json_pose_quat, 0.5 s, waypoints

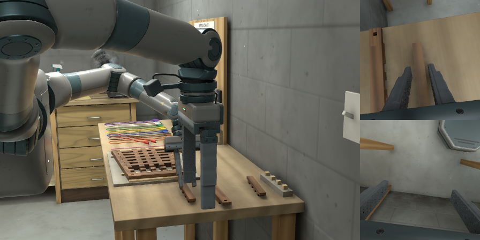R 429 -423 263, 0 0 -100, 0 100 0, 128. L 553 216 46, -1 -50 -87, -100 1 0, 34. Base. Camera 235 -1193 550, 20 96 -19, 98 -21 -1
{"right": {"position": [0.429, -0.423, 0.263], "rotation": [0.001, 0.000, -1.000, -0.001], "gripper": 0.128}, "left": {"position": [0.553, 0.216, 0.046], "rotation": [0.186, 0.680, -0.686, 0.181], "gripper": 0.034}, "base": [0.000, 0.000, 0.000]}

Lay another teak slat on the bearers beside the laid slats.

{"left": {"position": [0.553, 0.216, 0.029], "rotation": [0.185, 0.679, -0.686, 0.185], "gripper": 0.000}}
